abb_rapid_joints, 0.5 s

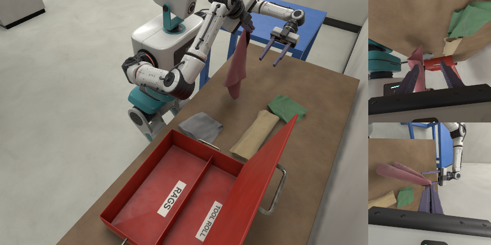R joints 110 16 -52 90 109 -84 -76, 376 95 395, 12 72 -68, 22 65 73, 2. L joints 103 72 -98 84 153 -87 -82, 439 265 173, -8 -86 -50, 100 -10 0, 64. Torso joints 286. Base. Camera 704 -803 904, -38 53 -76, 81 59 1
T_ROB_R: MoveAbsJ [110.4,16.1,-51.7,89.9,108.6,-84.4,-75.7], vmax, fine, tool0;
T_ROB_R: g_MoveTo 1.9;
T_ROB_L: MoveAbsJ [103.1,71.8,-97.7,83.8,153.1,-87.0,-82.4], vmax, fine, tool0;
T_ROB_L: g_MoveTo 63.9;
Set_torso [286.1];
Set_base [0.0,0.0,0.0];

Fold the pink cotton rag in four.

T_ROB_R: MoveAbsJ [110.4,16.1,-51.7,89.8,108.6,-84.4,-75.8], vmax, fine, tool0;
T_ROB_R: g_MoveTo 0.1;
Set_base [-0.1,0.0,0.0];
